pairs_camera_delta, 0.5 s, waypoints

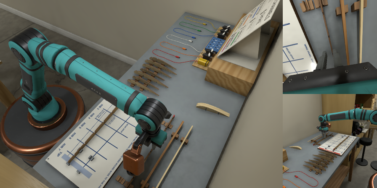R 39 206 830, 3 63 78, 83 41 -37, 20. Camera 823, -4 -63 -77

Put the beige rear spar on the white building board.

position x=+7 y=+19 z=+17 rotation rx=-0.2 ry=+0.2 rz=-0.1
